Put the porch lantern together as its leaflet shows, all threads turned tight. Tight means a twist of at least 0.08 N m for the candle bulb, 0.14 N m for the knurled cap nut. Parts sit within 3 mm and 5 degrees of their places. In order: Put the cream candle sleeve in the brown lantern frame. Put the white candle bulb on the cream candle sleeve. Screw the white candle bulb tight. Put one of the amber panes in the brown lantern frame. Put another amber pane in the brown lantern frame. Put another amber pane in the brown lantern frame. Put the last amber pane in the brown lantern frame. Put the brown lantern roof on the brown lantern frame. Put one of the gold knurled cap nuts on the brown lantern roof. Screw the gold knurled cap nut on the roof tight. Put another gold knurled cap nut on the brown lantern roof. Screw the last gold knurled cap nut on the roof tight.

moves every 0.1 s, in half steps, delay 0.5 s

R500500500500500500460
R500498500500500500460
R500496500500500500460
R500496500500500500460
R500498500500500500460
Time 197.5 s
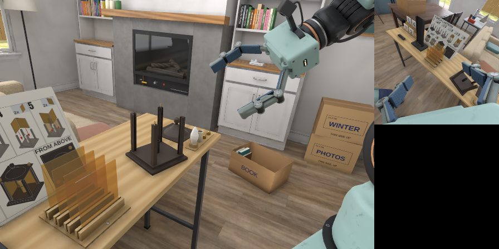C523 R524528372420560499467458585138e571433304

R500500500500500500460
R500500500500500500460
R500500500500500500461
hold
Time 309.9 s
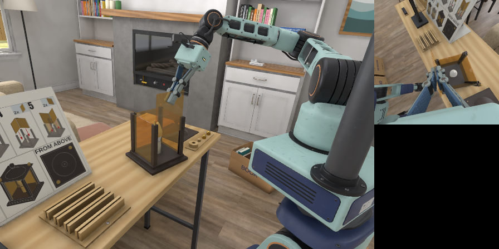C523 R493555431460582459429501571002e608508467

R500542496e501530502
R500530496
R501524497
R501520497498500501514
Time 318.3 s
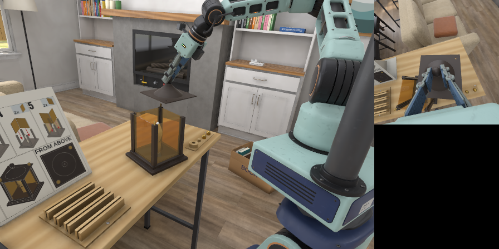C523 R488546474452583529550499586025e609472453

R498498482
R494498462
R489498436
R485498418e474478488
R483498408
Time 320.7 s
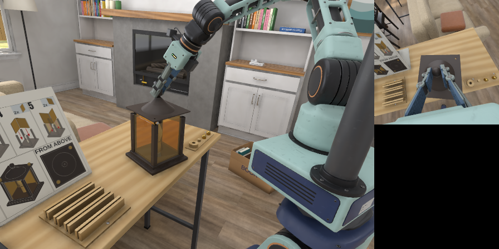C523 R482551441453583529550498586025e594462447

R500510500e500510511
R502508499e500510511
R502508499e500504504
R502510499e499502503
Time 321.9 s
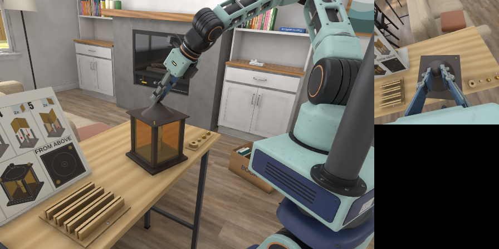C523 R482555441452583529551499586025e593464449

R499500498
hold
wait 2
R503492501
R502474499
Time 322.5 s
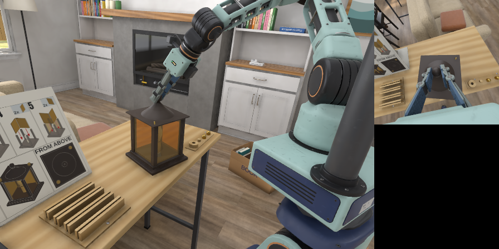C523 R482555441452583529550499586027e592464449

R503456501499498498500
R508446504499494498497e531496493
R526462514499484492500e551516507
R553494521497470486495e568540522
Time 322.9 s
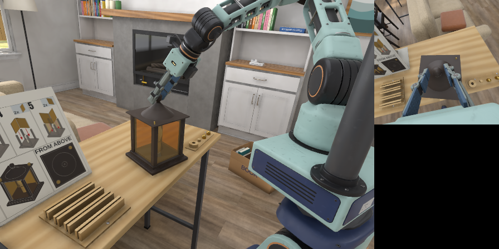C523 R482555441452583529550499586046e592464449

R568516528496460482500e576560532
R575526530496456478500e573570535
R578532531496454478500
R576536534496454478495
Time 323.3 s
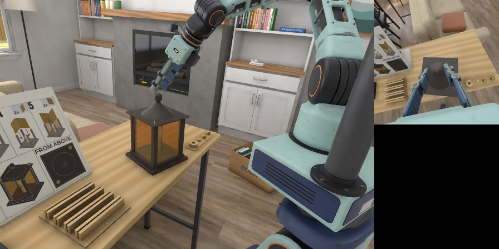C523 R484545441452584527547498588043e597462447

R573544541498454477500
R569552547499452475500e518556521
R561560554502454476500e506552521
R550564560505458479500e497544520
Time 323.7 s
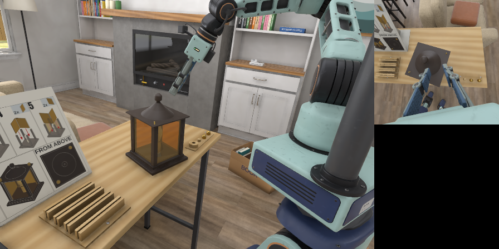C523 R499549447459590511518496598040e613473452

R541568564506462481500e488538519
R534570564506466483500e483532517
R529570566509466484500e479536518
R524570566510468486500
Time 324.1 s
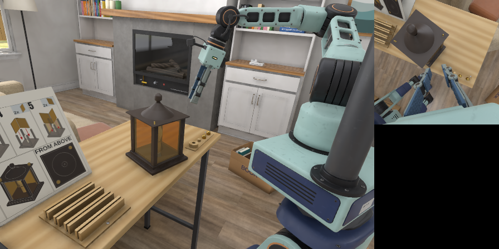C523 R515558457472596497481498598035e622487457

R524570566508470486500
R524568564508470486500
R519560551507476489500
R512554534506484493500
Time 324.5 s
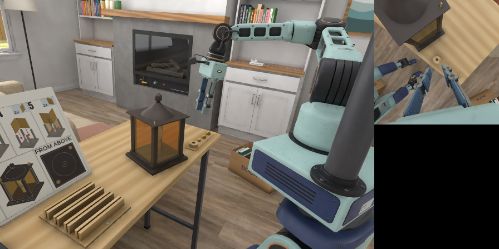C523 R523574471486599494454499589035e621497461

R507544519505490496500e494526507
R503530508e493518505
R498516501e496506501
R500510500e498502501
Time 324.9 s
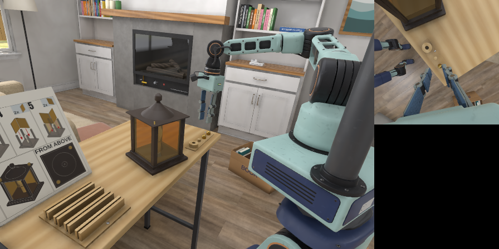C523 R528589485497600497434500576035e616504465

Re500502500
R500502500
hold
hold
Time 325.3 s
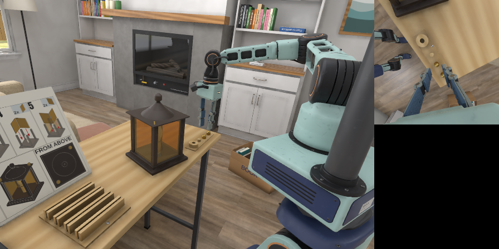C523 R530597488500600499430501571035e613509466

hold
R499514498
R499526496
R499534496
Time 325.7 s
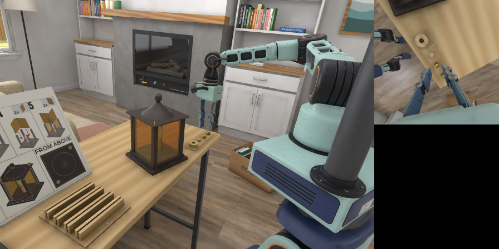C523 R530598488500600499430500571035e613510466

R499536498
R499530498
R500522500
R500512500
hold
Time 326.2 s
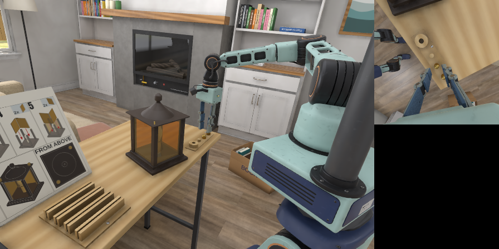C523 R530601488500600499430501571035e613511467

hold
hold
hold
R500504500e503512501
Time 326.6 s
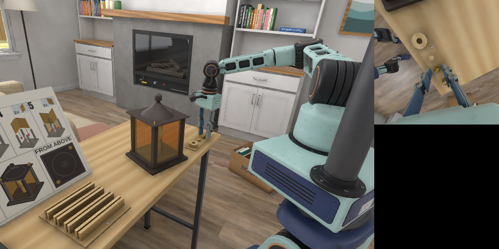C523 R529608488500600499430501571035e612514467

R500510500e503514501
R500512500
R500512500
R500510500
R500500500
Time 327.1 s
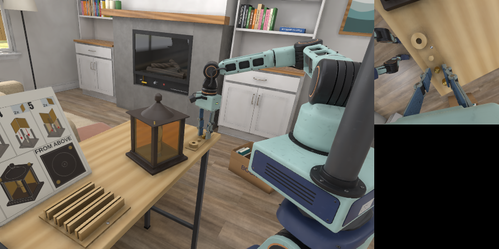C523 R529608488500600499430500571035e612514467

hold
hold
hold
hold
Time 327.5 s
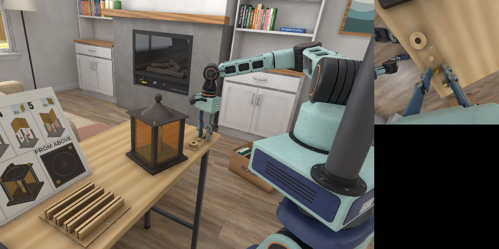C523 R529610487500600499430500571035e612516467

hold
R500498500
R500496500500500500475
hold
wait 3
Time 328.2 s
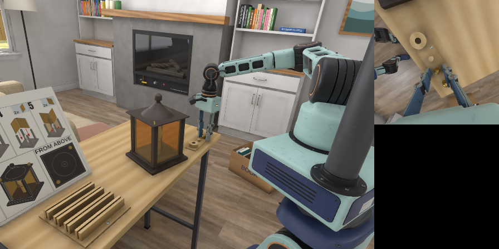C523 R529610487500600499430500571035e612516467

hold
hold
hold
R500482500
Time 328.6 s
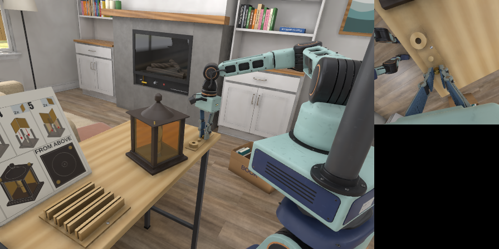C523 R529610487500600499430500571018e612516467

R499460498500498500500
R493442492500490500500
R486434480499478498500e497468497
R474424465499462498500e489466498
R465418451500450500500e484462497
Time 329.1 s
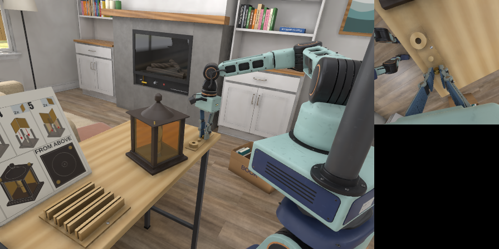C523 R529610487500600499430500571018e612516467

R461416446500444500500e478462498
R461416446499442498500e471464498
R463418446499442498500e467466497
R463418446497442499500e467468497
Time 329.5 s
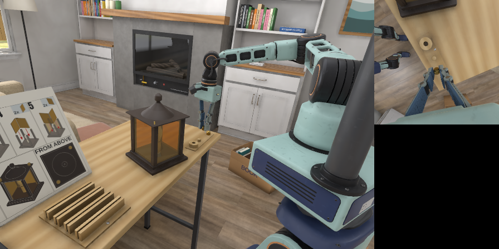C523 R527596484500600499422500562018e612509467

R461416446497442499500e463468497
R458420445500442500500e458472496
R454426438500436500500e452478496
R451436431499432498500e442482498
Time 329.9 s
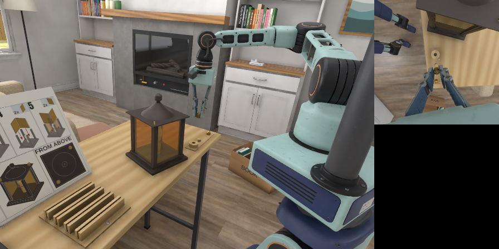C523 R519577473500600500403500524018e608501466

R446450424499430498500e434490499
R442464419500426500500
R439480416500424500500
R439492416498426501500
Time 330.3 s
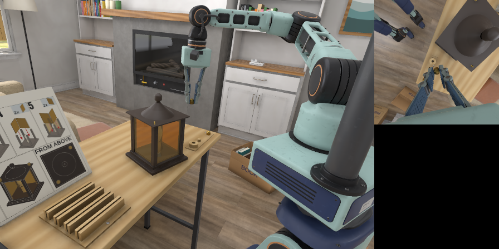C523 R510559460499600500403499478018e600493465

R439500416498426501500e416518491
R445504420500430500500e419520487
R452510433500440500500
R464516447498454501500
